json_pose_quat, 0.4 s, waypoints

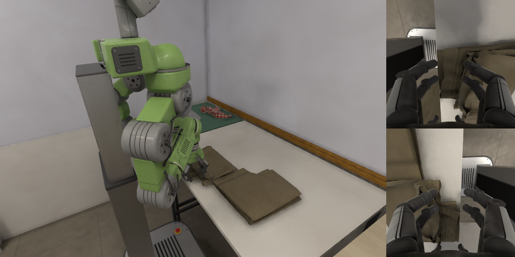R 197 -94 71, 3 1 -100, -100 1 -3, 51, tips 18 -33 147, 18 34 146, -18 33 146, -18 -33 146. L 204 94 72, 4 -1 -100, 100 0 4, 50, tips 18 33 147, 18 -33 147, -18 -33 147, -18 34 147. Base. Camera -130 -769 684, 40 80 -44, 88 -47 -6
{"right": {"position": [0.197, -0.094, 0.071], "rotation": [0.014, -0.705, 0.709, -0.010], "gripper": 0.051, "thumb": [0.018, -0.033, 0.147], "index": [0.018, 0.034, 0.146], "middle": [-0.018, 0.033, 0.146], "ring": [-0.018, -0.033, 0.146]}, "left": {"position": [0.204, 0.094, 0.072], "rotation": [0.017, 0.708, 0.706, 0.012], "gripper": 0.050, "thumb": [0.018, 0.033, 0.147], "index": [0.018, -0.033, 0.147], "middle": [-0.018, -0.033, 0.147], "ring": [-0.018, 0.034, 0.147]}, "base": [0.000, 0.000, 0.000]}

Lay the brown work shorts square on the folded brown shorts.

{"right": {"position": [0.199, -0.095, 0.082], "rotation": [0.024, -0.706, 0.708, -0.023], "ring": [-0.018, -0.034, 0.146]}, "left": {"position": [0.207, 0.094, 0.083], "rotation": [0.024, 0.708, 0.705, 0.022], "gripper": 0.051, "index": [0.018, -0.034, 0.147]}}
